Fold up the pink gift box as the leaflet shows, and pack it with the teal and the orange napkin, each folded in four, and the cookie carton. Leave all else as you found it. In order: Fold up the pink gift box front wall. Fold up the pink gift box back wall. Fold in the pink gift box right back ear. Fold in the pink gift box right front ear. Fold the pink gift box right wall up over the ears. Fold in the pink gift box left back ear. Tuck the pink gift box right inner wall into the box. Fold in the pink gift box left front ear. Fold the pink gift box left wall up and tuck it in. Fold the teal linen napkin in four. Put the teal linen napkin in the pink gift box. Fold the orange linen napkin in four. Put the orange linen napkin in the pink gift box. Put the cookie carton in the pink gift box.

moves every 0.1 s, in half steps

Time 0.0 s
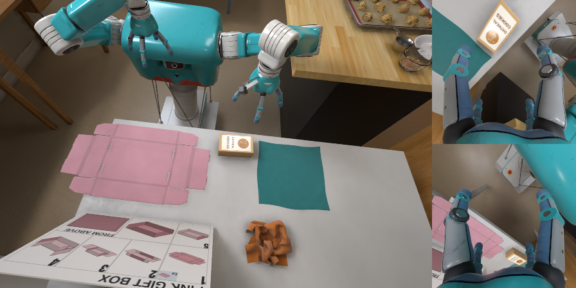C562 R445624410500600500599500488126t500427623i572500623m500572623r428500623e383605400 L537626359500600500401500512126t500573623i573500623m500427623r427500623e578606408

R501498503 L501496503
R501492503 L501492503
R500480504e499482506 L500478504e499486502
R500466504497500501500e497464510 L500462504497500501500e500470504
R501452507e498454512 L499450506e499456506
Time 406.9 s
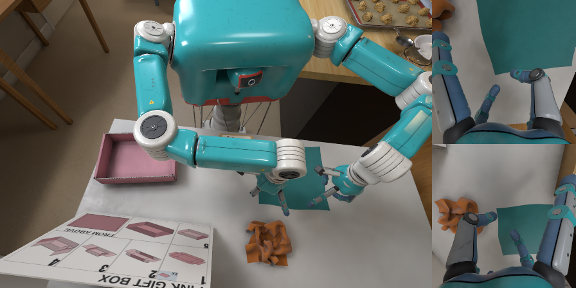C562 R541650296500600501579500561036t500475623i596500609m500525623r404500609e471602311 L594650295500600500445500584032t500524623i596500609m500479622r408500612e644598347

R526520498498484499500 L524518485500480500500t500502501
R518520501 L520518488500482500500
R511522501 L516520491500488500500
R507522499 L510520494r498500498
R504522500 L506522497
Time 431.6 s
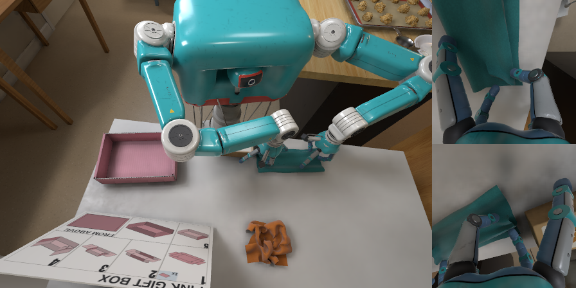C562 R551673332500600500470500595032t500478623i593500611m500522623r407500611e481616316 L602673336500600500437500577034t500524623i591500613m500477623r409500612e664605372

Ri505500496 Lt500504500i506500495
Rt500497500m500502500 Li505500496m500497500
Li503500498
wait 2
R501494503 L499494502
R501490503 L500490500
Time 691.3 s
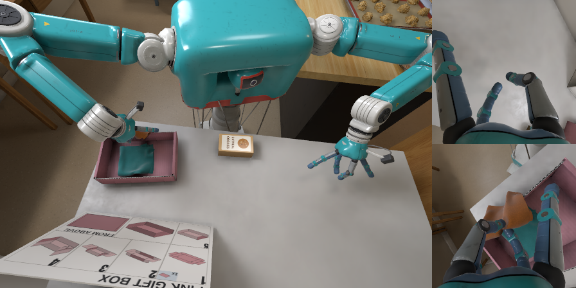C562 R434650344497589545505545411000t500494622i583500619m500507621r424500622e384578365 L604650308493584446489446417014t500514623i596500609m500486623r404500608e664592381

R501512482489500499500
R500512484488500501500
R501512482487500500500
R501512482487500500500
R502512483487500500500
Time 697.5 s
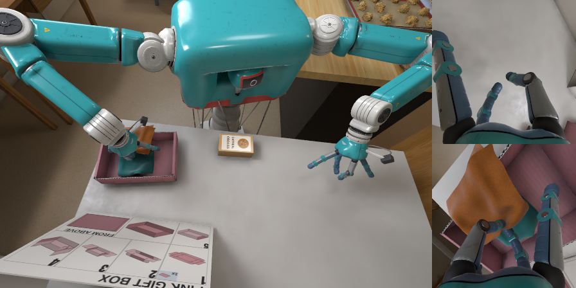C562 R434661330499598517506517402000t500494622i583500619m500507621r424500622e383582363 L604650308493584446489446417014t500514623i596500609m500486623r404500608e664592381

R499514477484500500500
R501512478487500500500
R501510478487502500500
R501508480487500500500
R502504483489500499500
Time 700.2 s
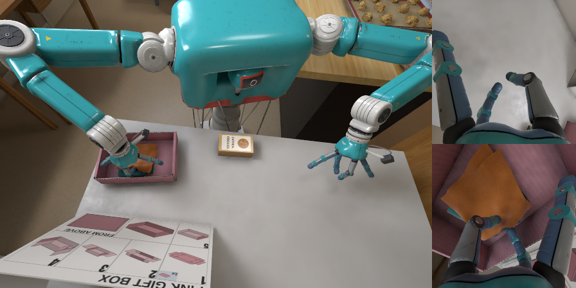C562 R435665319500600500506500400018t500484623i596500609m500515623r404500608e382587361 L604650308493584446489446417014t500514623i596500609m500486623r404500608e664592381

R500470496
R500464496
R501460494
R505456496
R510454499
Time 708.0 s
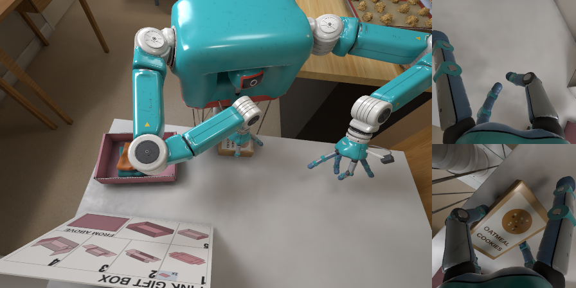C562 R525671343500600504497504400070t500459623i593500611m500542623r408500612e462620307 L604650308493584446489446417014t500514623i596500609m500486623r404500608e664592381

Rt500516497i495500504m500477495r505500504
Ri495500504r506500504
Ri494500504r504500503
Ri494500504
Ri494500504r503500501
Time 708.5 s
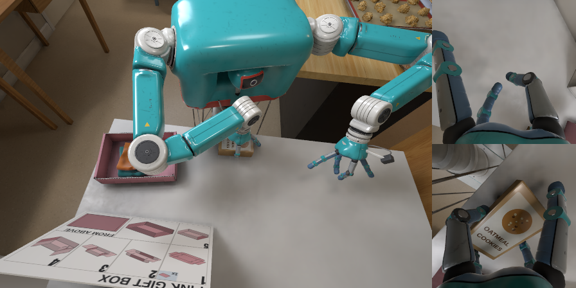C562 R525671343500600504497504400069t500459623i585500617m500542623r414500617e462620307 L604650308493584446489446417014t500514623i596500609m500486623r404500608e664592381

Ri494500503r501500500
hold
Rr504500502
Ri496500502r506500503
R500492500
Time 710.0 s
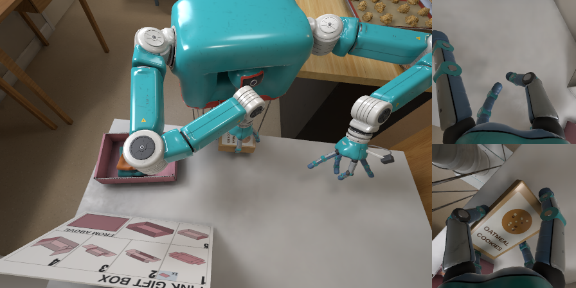C562 R524660343500600504497504400069t500459623i575500622m500541623r424500621e462613306 L604650308493584446489446417014t500514623i596500609m500486623r404500608e664592381

R492470494500498500500
R490470493
R486472492
R481474490
R478474486
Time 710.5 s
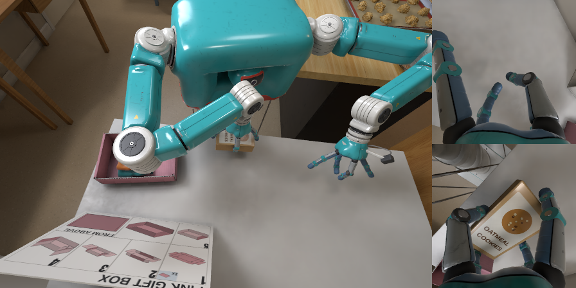C562 R521653340500600504497504400069t500459623i575500622m500541623r424500621e458609305 L604650308493584446489446417014t500514623i596500609m500486623r404500608e664592381

R475474484500498500500
R468476483
R463480480
R459480478
R454482480500498500500
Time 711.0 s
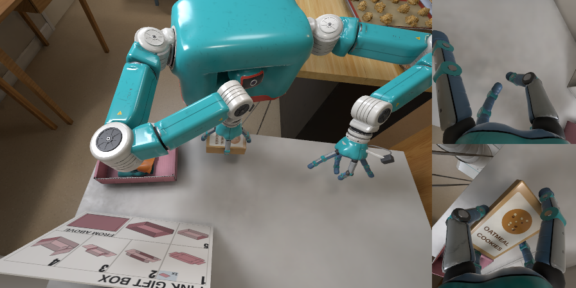C562 R513648335500600504498504400069t500459623i575500622m500541623r424500621e447606305 L604650308493584446489446417014t500514623i596500609m500486623r404500608e664592381

R451482481
R447484481
R443486479
R440488481
R438488485499498502500
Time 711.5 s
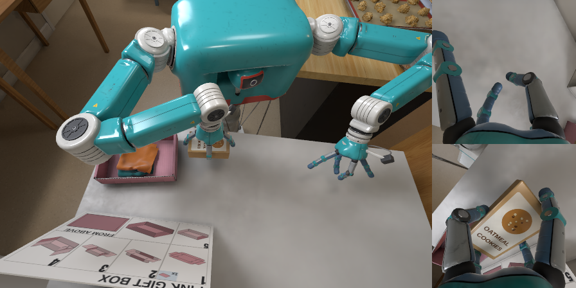C562 R497644329500600504499504400069t500459623i575500622m500541623r424500621e429604310 L604650308493584446489446417014t500514623i596500609m500486623r404500608e664592381

R434490487
R432492491500498500500
R430492492
R429494493
R429494496
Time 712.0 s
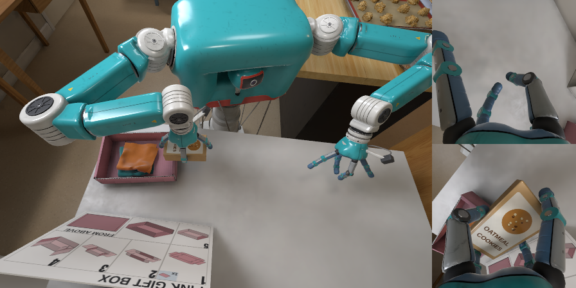C562 R479643326500600504501504400069t500459623i575500622m500541623r424500621e408601321 L604650308493584446489446417014t500514623i596500609m500486623r404500608e664592381

R430496499
R431496502500498500500
R434496501
R436498502
R439498504
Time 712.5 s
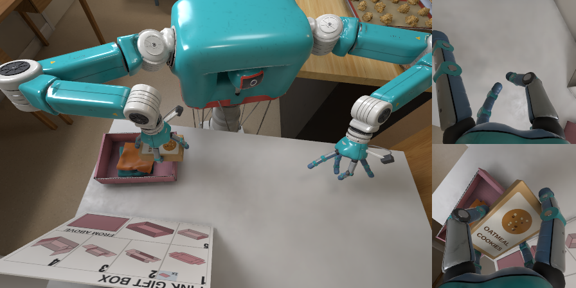C562 R461643326500600504502504400069t500459623i575500622m500541623r424500621e391593341 L604650308493584446489446417014t500514623i596500609m500486623r404500608e664592381

R445498505
R450498505499498502500
R452500504
R455500503
R459500505498500499500
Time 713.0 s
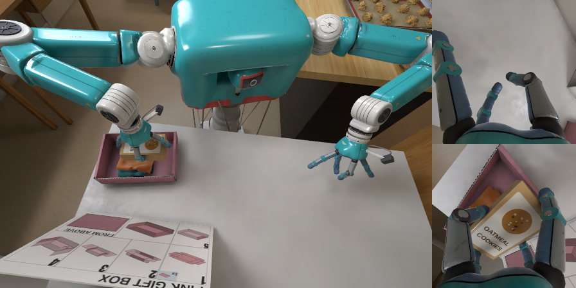C562 R447644327499600504503504400069t500459623i575500622m500541623r424500621e384582358 L604650308493584446489446417014t500514623i596500609m500486623r404500608e664592381

R465500506
R469502506500498500500
R472504505
R476504503
R479502505
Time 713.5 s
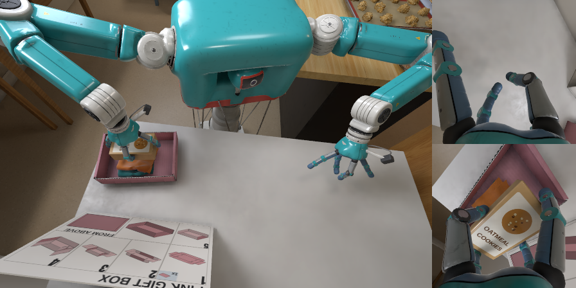C562 R439646328500600504504504400069t500459623i575500622m500541623r424500621e385573369 L604650308493584446489446417014t500514623i596500609m500486623r404500608e664592381

R484504505500498500500
R486504504
R490506501
R492506502
R494506503
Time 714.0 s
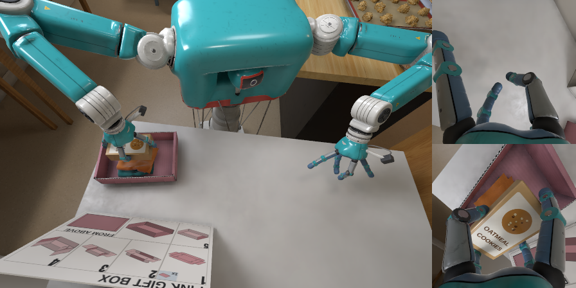C562 R436649329500600504505504400069t500459623i575500622m500541623r424500621e385571372 L604650308493584446489446417014t500514623i596500609m500486623r404500608e664592381

R495506502500498500500
R495506502
R497506501
hold
hold
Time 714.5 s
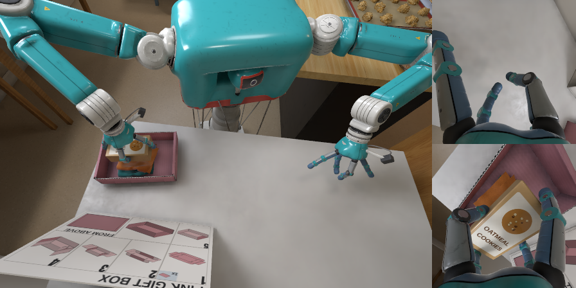C562 R435651329500600504506504400069t500459623i575500622m500541623r424500621e385571372 L604650308493584446489446417014t500514623i596500609m500486623r404500608e664592381

R499496502
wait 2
R502500501
R502506501
R502508501
R501506503
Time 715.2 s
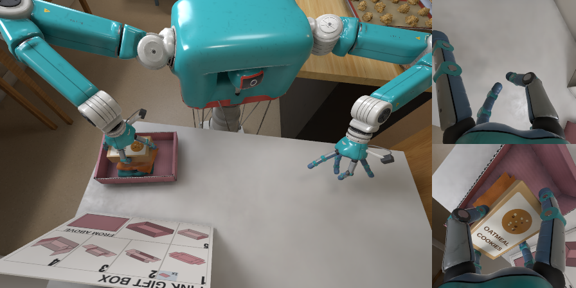C562 R435652329500600504506504400069t500459623i575500622m500541623r424500621e385572371 L604650308493584446489446417014t500514623i596500609m500486623r404500608e664592381

R501506503
R502508501
R502508501
R502506501
R504506502
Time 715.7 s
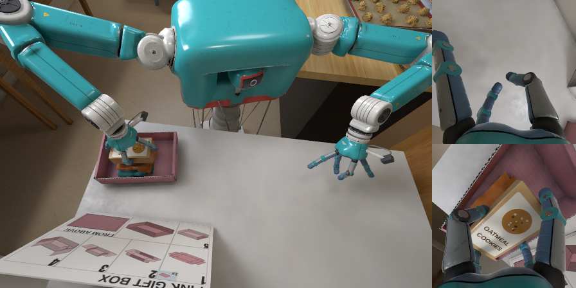C562 R435656329500600504506504400069t500459623i575500622m500541623r424500621e384574369 L604650308493584446489446417014t500514623i596500609m500486623r404500608e664592381

R502508501
R502508501
R502506501
R502506501
R502506501
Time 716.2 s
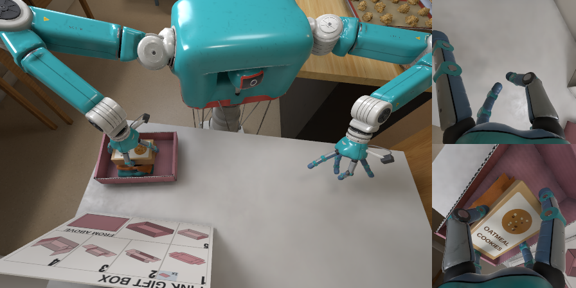C562 R436658329500600504506504400069t500459623i575500622m500541623r424500621e384576367 L604650308493584446489446417014t500514623i596500609m500486623r404500608e664592381

R502504501
R499502502
R499502502
R499502502
R499504502
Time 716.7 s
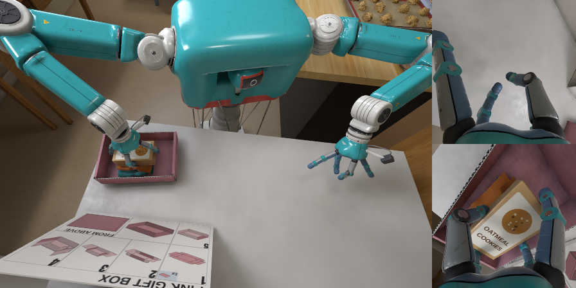C562 R436661329500600504506504400069t500459623i575500622m500541623r424500621e384577366 L604650308493584446489446417014t500514623i596500609m500486623r404500608e664592381

R499504502
R500502500
R500502500
R500502500
R501502503
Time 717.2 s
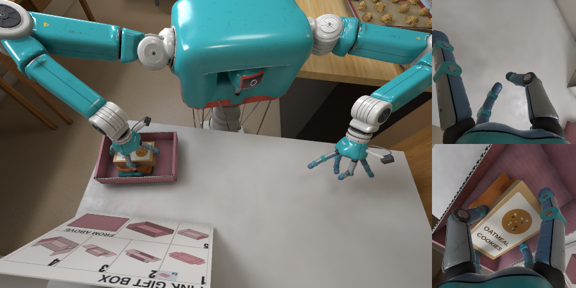C562 R436663329500600504506504400069t500459623i575500622m500541623r424500621e383578365 L604650308493584446489446417014t500514623i596500609m500486623r404500608e664592381

R501502503
R501502503
R500502500
R500502500
R500502500
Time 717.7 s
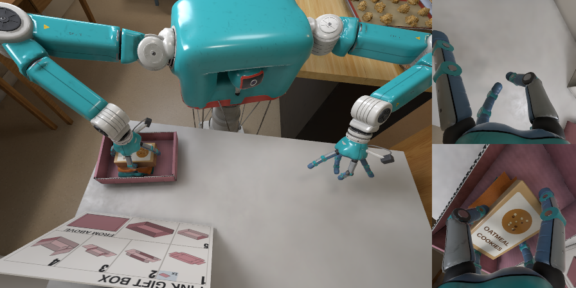C562 R436664329500600504506504400069t500459623i575500622m500541623r424500621e383580365 L604650308493584446489446417014t500514623i596500609m500486623r404500608e664592381

R499502502
R499504502
R501504503
R500502500
R500502500
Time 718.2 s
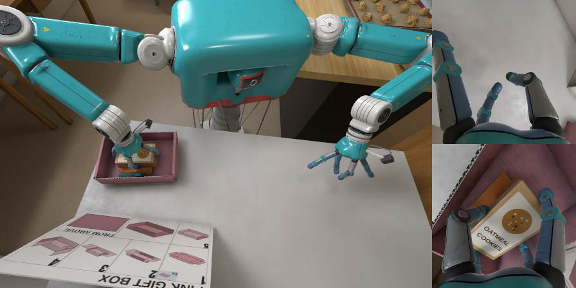C562 R436666329500600504506504400069t500459623i575500622m500541623r424500621e383581364 L604650308493584446489446417014t500514623i596500609m500486623r404500608e664592381

R499502502
R501504503
R501504503
R499504502
R499502502
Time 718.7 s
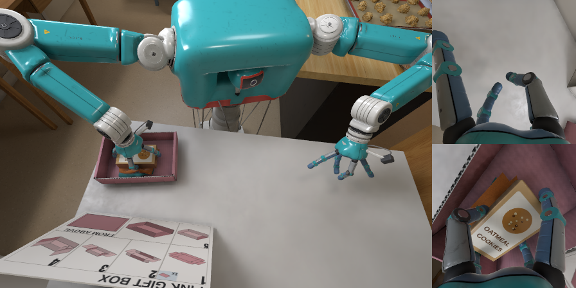C562 R436668329500600504506504400069t500459623i575500622m500541623r424500621e383582363 L604650308493584446489446417014t500514623i596500609m500486623r404500608e664592381

R499496502
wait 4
R500496500
Rt500510498m500485498
Rt500502500m500496500
Rt500499500m500501500
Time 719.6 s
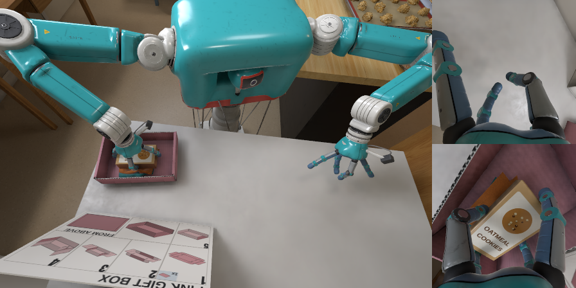C562 R436668329500600504506504400071t500458623i575500622m500542623r424500621e383582363 L604650308493584446489446417014t500514623i596500609m500486623r404500608e664592381

Rt500498500m500502500
Rt500497500m500503500
Rt500493500i521500487m500496500r480500487
Rt500499500i518500489m500491499r483500490
Rt500507499i510500494m500483497r491500495
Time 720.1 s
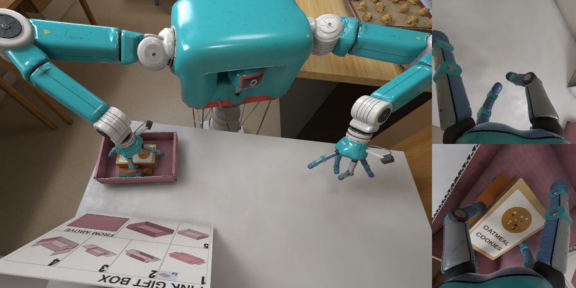C562 R436668329500600504506504400073t500453623i590500613m500540623r409500613e383582363 L604650308493584446489446417014t500514623i596500609m500486623r404500608e664592381

Rt500512499i497500502m500478495r505500503
Rm500482496r505500504
Rt500509499i494500504m500485497r506500504
Rt500506499i494500504m500491498r506500503
Rt500503499i494500503m500495499r506500503
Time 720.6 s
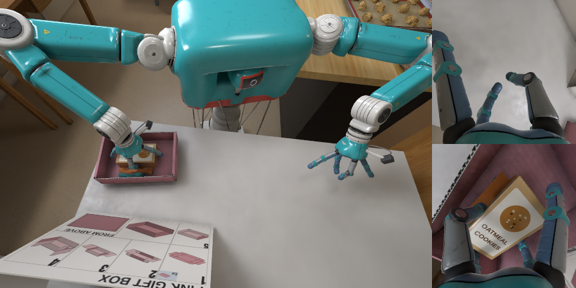C562 R436668329500600504506504400070t500454623i584500618m500538623r418500618e383582363 L604650308493584446489446417014t500514623i596500609m500486623r404500608e664592381

R501494503t500501500i496500502m500498500r505500502
R501492503t500501500i499500500m500499500r500500501
R500488500t500499500i503500498m500499500r497500498
R500484500i506500497m500500499r494500497
R500480500t500499500i507500496r493500496
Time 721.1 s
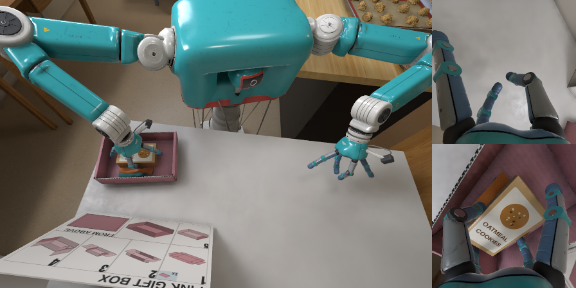C562 R436666329500600504506504400074t500452623i585500617m500539623r416500617e383581364 L604650308493584446489446417014t500514623i596500609m500486623r404500608e664592381

R499476502t500502500i507500496m500498500r493500495
R500472500i505500496r495500496
R500468500t500502500i504500496r495500496
R500464500t500504500i506500495m500504500r491500492
R498462499t500501500i508500493m500509500
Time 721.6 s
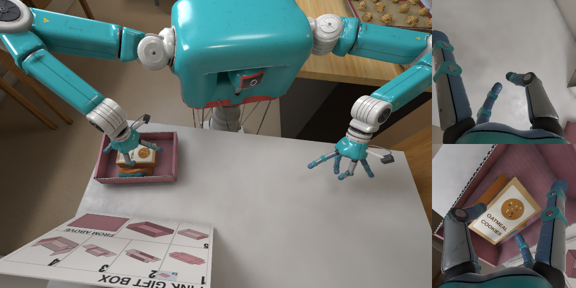C562 R436658329500600504506504400071t500455623i591500613m500539623r408500612e384576367 L604650308493584446489446417014t500514623i596500609m500486623r404500608e664592381

R501462498t500499500r494500495
R502462496t500498500i503500497r497500497
R503462495t500499500i502500498m500502500r497500497
R504464493t500495500i502500498m500506500r499500499
R506464494t500487500i503500497m500513500r499500499
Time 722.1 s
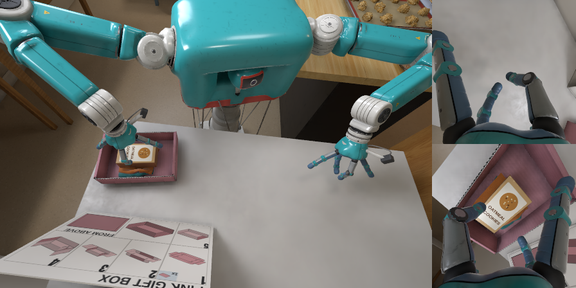C562 R437649327500600504506504400083t500451623i594500611m500548623r404500609e385573369 L604650308493584446489446417014t500514623i596500609m500486623r404500608e664592381

R509464496t500485500m500515500
R512464495
R514464494
R518466492
R523468492
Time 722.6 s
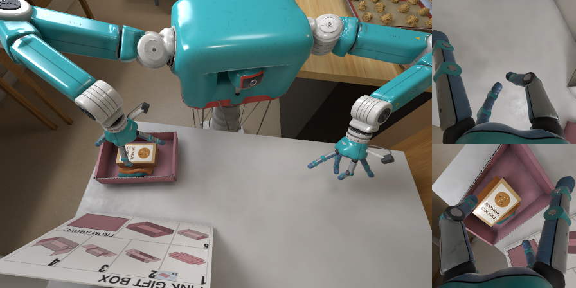C562 R441640325500600504505504400110t500438623i594500611m500561623r404500608e384575367 L604650308493584446489446417014t500514623i596500609m500486623r404500608e664592381

R525466491
R530468491
R534470491
R539470491e508546438
R540470492e516548432
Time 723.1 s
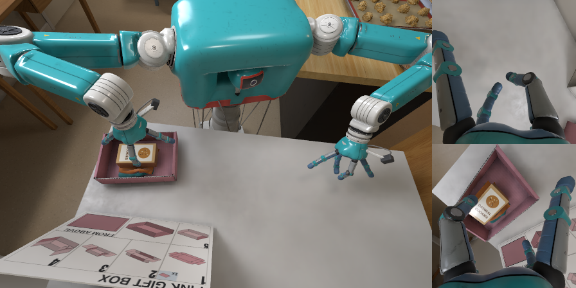C562 R450633322500600503505503400110t500438623i594500611m500561623r404500608e385584354 L604650308493584446489446417014t500514623i596500609m500486623r404500608e664592381

R542474493
R545476492
R547478493
R548478496
R548480499
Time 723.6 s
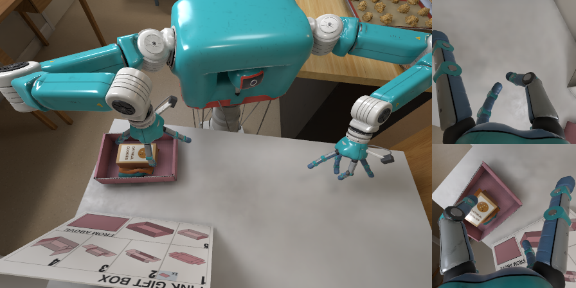C562 R462627320499600503505503400110t500438623i594500611m500561623r404500608e394592336 L604650308493584446489446417014t500514623i596500609m500486623r404500608e664592381

R548482499e540498451
R549484497e542488456
R548486499e541486461
R549488501e545484463
R549488501e543482466
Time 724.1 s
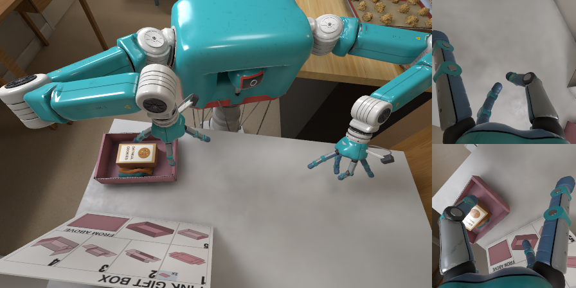C562 R475624320499600503505503400110t500438623i594500611m500561623r404500608e405590324 L604650308493584446489446417014t500514623i596500609m500486623r404500608e664592381

R551490502e546488466
R551490502e550494466
R545490501e541488474
R524492502e525488488
R505496503500500500500e508494498
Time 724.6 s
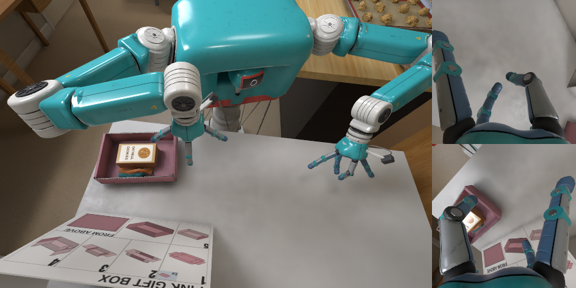C562 R486623320500600503505503400110t500438623i594500611m500561623r404500608e416587317 L604650308493584446489446417014t500514623i596500609m500486623r404500608e664592381

R499498502
hold
R504496500
R523496494
R540496490
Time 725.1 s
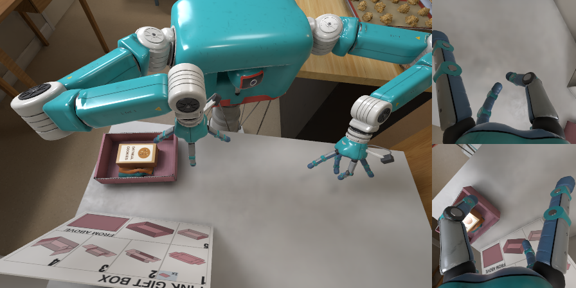C562 R489623319500600503505503400110t500438623i594500611m500561623r404500608e418587316 L604650308493584446489446417014t500514623i596500609m500486623r404500608e664592381

R547496484e542484482
R547496484e543480484
R546494486e543486484 L499496502
R546496486
R546496486
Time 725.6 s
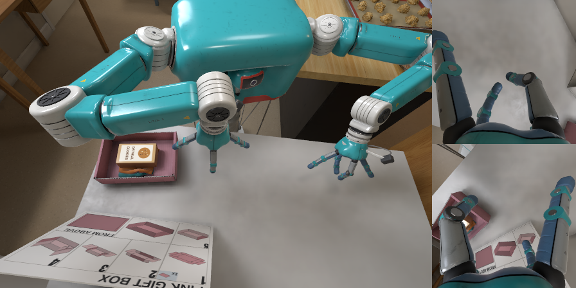C562 R502623314500600504505504400110t500438623i594500611m500561623r404500608e430584311 L604651308493584446489446417014t500514623i596500609m500486623r404500608e664592381

R545496488
R545496488
R546496486
R547496484
R546494486
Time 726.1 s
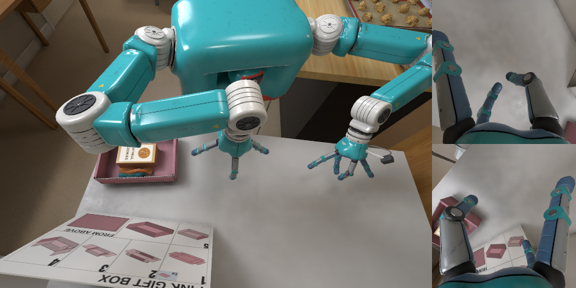C562 R514622310500600504505504400110t500438623i594500611m500561623r404500608e443584308 L604651308493584446489446417014t500514623i596500609m500486623r404500608e664592381

R545496488
R546496486
R546496486
R546496486
R546496486
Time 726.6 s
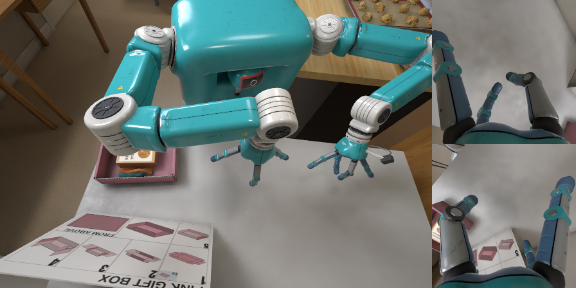C562 R527622306500600504505504400110t500438623i594500611m500561623r404500608e456584307 L604651308493584446489446417014t500514623i596500609m500486623r404500608e664592381

R546494486
R546494486
R546496486
R546496486
R540496490
